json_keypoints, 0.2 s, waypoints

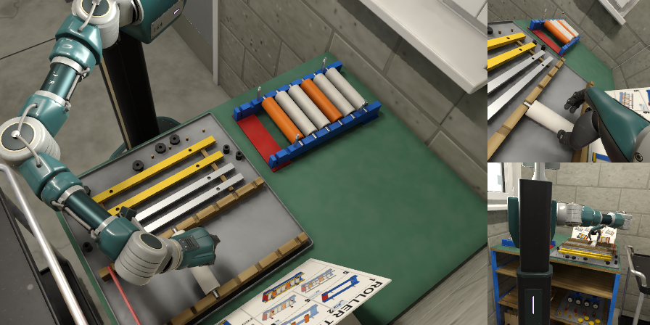R 520 -426 82, 0 1 -100, 38 93 1, 43, tips 15 18 124, 24 76 126, 6 76 125, -10 41 66, -21 39 59. Base. Camera 746 -657 1013, -25 45 -86, 83 55 5
{"arm": {"points": [520.7, -427.4, 202.2, 508.7, -455.3, 81.9, 532.2, -397.2, 82.5], "thumb": [14.8, 18.0, 124.0], "index": [23.6, 75.6, 125.6], "middle": [6.3, 75.7, 125.3], "ring": [-10.0, 40.5, 65.9], "little": [-21.1, 39.3, 59.2]}, "base": [0.0, 0.0, 0.000]}

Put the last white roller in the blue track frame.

{"arm": {"points": [520.0, -426.4, 183.3, 507.7, -455.7, 63.4, 531.2, -397.5, 63.2], "thumb": [14.8, 17.3, 124.4], "index": [23.5, 75.7, 125.6], "middle": [6.4, 75.7, 125.8], "ring": [-10.0, 40.6, 65.4], "little": [-20.8, 39.3, 59.1]}, "base": [-0.1, -0.2, 0.000]}
